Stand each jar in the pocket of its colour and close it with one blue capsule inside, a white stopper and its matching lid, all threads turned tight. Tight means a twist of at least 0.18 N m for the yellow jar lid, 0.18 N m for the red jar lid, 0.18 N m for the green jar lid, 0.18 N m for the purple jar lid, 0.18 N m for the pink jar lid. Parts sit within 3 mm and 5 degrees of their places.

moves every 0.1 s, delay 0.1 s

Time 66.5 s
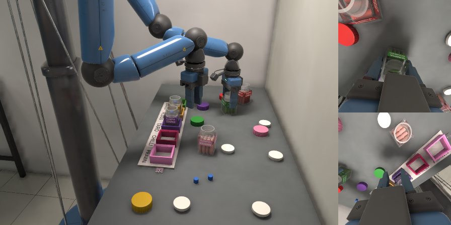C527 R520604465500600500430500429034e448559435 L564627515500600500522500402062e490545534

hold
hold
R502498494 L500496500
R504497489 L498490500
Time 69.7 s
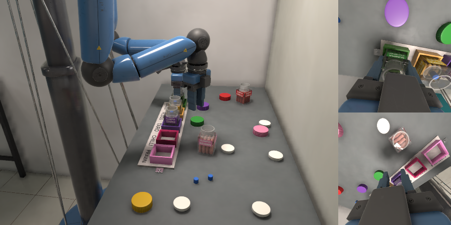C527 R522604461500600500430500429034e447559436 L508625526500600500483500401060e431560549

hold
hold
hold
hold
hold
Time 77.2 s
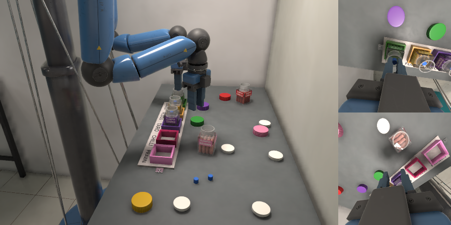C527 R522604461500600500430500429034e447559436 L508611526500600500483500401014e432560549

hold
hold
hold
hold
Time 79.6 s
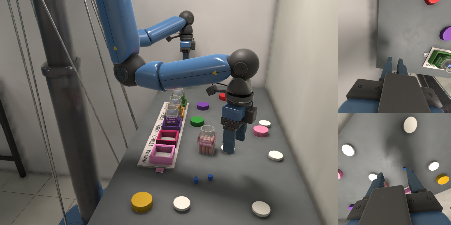C527 R544608402500600501442501419064e471560436 L520603584500600499483499401018e449560550

R519513454499496500500 L501501507
R519516456499496500500
R518519460500496500500
R516522465500496499500
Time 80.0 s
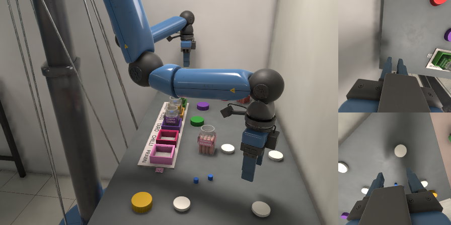C527 R552614382499600501447500415064e483556426 L521604586500600500483500401018e451560552

R511524475499497499500
R507524485499498500500
R504519494
R501513498
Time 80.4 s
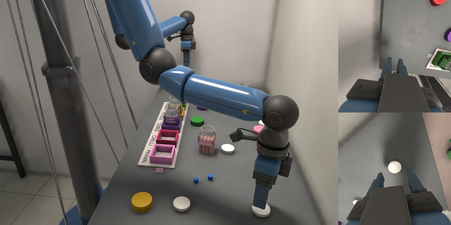C527 R555625373499600501450500413064e491552418 L521604586500600500483500401018e451560551

R500507500 L500500500
R500503501
hold
hold
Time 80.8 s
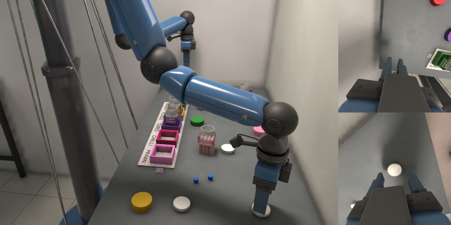C527 R556628373499600500450500413064e492551417 L521604586500600500483500401018e451560551

R500500500
hold
R500501500
R500510500
R500519500
R500517500
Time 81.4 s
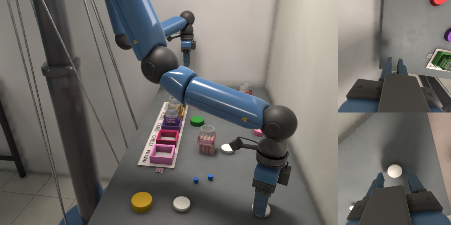C527 R556631373499600500450500413064e493551417 L521604586500600500483500401018e451560551

R500509499
R500503500
hold
R500500500500500499466
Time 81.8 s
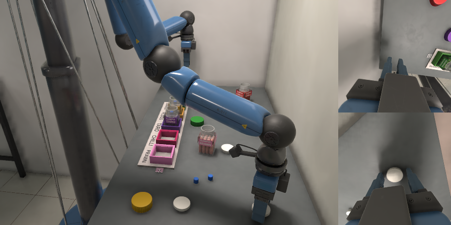C527 R556635372499600500450500413064e494550416 L521604586500600500483500401018e451560551

R500500500
R499500500500500500500
hold
hold
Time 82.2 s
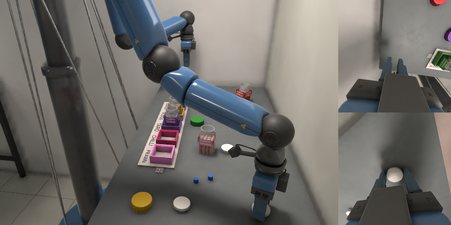C527 R556635373500600500450500413045e494550416 L521604586500600500483500401018e451560551

hold
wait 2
R500496500
R500490501
R497479506500499500500
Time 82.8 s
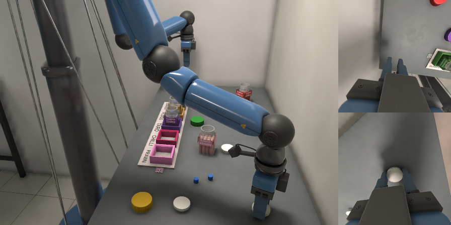C527 R556634372500600500450500413043e494551416 L521604586500600500483500401018e451560551

R493469513500498500500
R486466524500497500500
R480468534500496500500
R477473539500495501500
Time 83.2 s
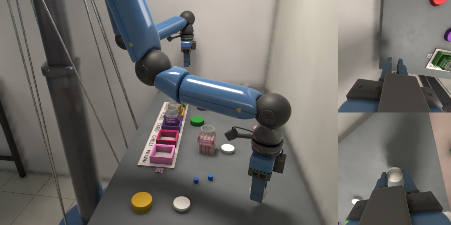C527 R553622378500600500452500412043e486555423 L521604586500600500483500401018e451560551

R476478541501495501500
R476482543501496500500
R475485544500496500500
R474487544500496501500
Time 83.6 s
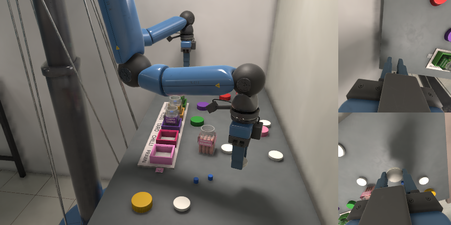C527 R543612396500600500458500409043e473559434 L521604586500600500483500401018e451560551

R474489545501496501500
R474490545501496500500
R474492545501495500500
R474493545501495500500
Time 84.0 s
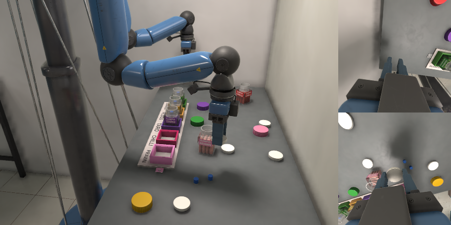C527 R533607416500600500464500407043e458560441 L521604586500600500483500401018e451560551

R474495546501496500500
R474496546501496500500
R474497546501496501500
R473498546501496501500
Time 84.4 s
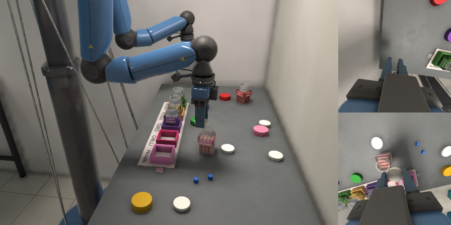C527 R522604436500600500470500404043e443559441 L521604586500600500483500401018e451560551

R473499545501496500500
R474500546501496500500
R474501546501495500500
R475502544501495500500
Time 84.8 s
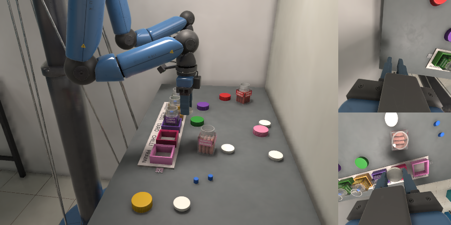C527 R511603456500600500476500403043e436557433 L521604586500600500483500401018e451560551

R477503541501496501500
R480504535501497501500
R485506527501497500500
R491509516
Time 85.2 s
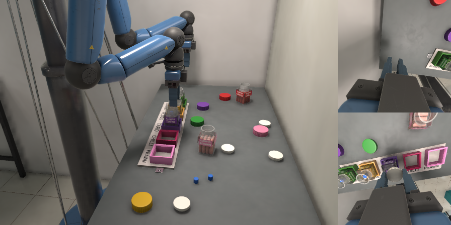C527 R502605474500600500482500402043e440557424 L521604586500600500483500401018e451560551

R497510506
R499507501
R500503500
hold
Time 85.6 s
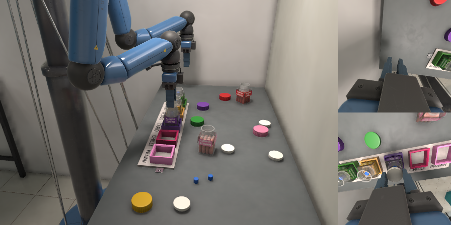C527 R500608478500600500484500401043e442557423 L521604586500600500483500401018e451560551

R500501500
hold
hold
R500503500
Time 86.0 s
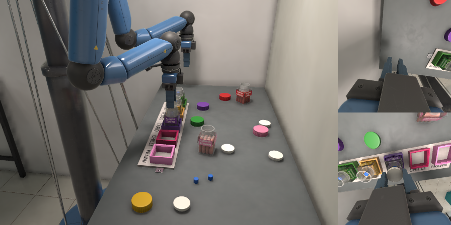C527 R500609478500600500484500401043e442557423 L521604586500600500483500401018e451560551

R500506499
R500507499
R500508500
R500508500
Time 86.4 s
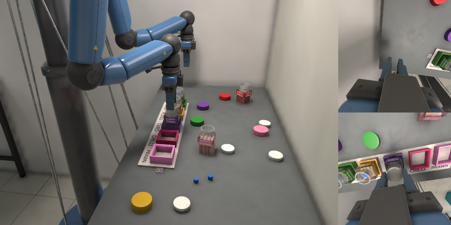C527 R500611478500600500484501401043e442557423 L521604586500600500483500401018e451560551

R500508500
R500507500
hold
hold
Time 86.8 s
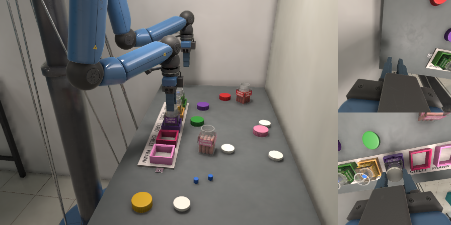C527 R500612478500600500484501401043e442557423 L521604586500600500483500401018e451560551

R500503500
R500500499500500501517
hold
R500500500
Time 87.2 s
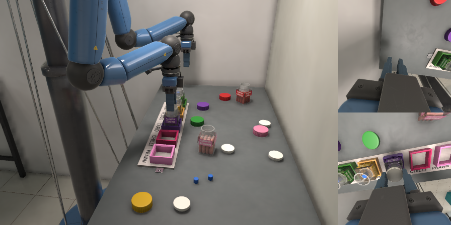C527 R500612478500600501484501401043e442557423 L521604586500600500483500401018e451560551

hold
hold
hold
hold
hold
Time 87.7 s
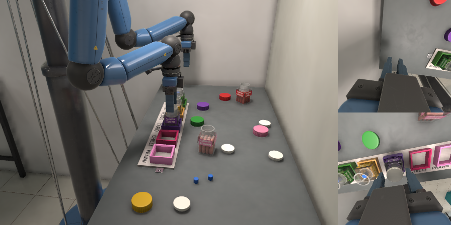C527 R500612478499600500484500401060e442557423 L521604586500600500483500401018e451560551

R500495500
R502489499500500500504
R512483494
R524479487
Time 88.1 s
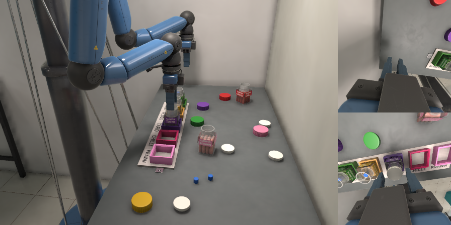C527 R501609477499600501484500401060e442557424 L521604586500600500483500401018e451560551

R535483481
R543489478
R547495476
R548498475
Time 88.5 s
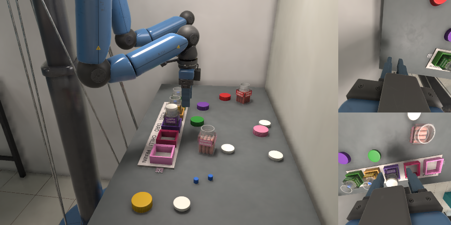C527 R517602468499600501484501401064e445559432 L521604586500600500483500401018e451560551

R548500474
R547502474
R547504475
R547506475499500499500
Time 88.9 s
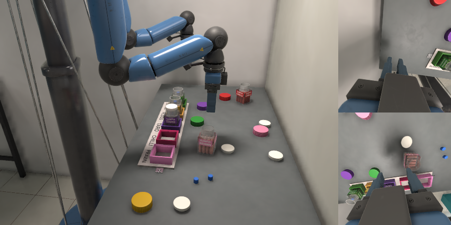C527 R537603457499600501484501401064e459560440 L521604586500600500483500401018e451560551

R547507475
R547508475
R547510475
R546512476
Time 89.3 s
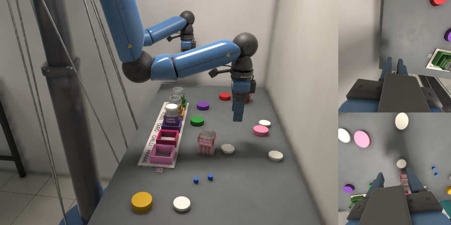C527 R557606445499600501484501401064e476559441 L521604586500600500483500401018e451560551

R545515477
R544518477
R540522479
R535525482
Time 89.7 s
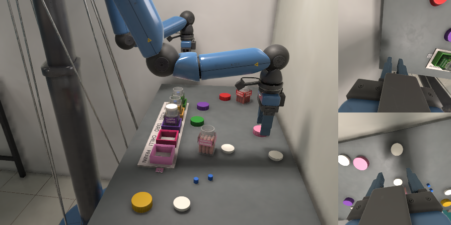C527 R576613434499600501484500401064e494554439 L521604586500600500483500401018e451560551

R524527488
R514526493
R506521497
R502514500
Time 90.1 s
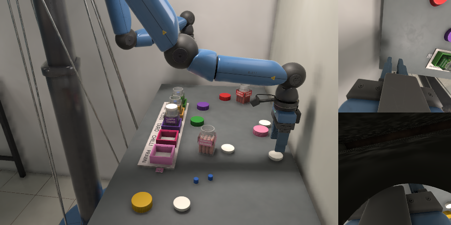C527 R585625429499600500484500401064e507547436 L521604586500600500483500401018e451560551

R500507501
R500503500
hold
hold
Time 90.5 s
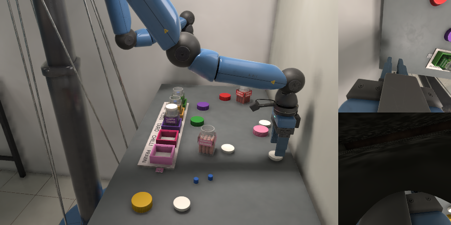C527 R585628429500600500484500401064e509546436 L521604586500600500483500401018e451560551

hold
R499511501
R499520501
R500517500
R501509499
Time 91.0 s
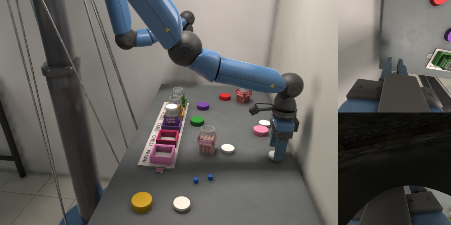C527 R585632429500600500484500401064e511545436 L521604586500600500483500401018e451560551

R500504500
hold
hold
R499499500500500500466
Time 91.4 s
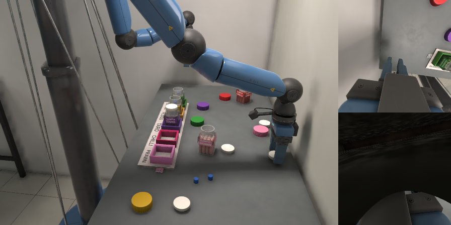C527 R585635429500600500484500401064e512544435 L521604586500600500483500401018e451560551

hold
hold
hold
hold
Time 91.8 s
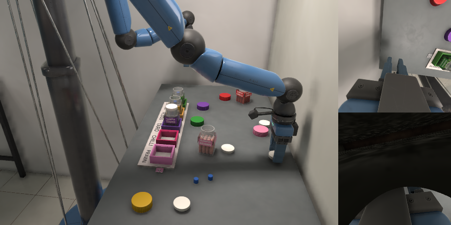C527 R585635429500600500484500401047e512544436 L521604586500600500483500401018e451560551

R500500500
hold
hold
R500496500
R499490501
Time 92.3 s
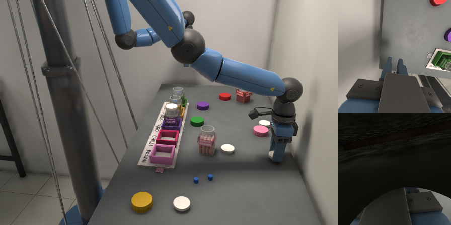C527 R585634429500600500484500401043e512544436 L521604586500600500483500401018e451560551

R495479506
R489469512
R481466522
R473468531
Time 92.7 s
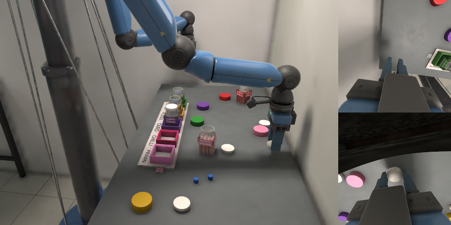C527 R582624433500600500484500401043e505548437 L521604586500600500483500401018e451560551

R469473536
R467478538
R467482539
R466485540
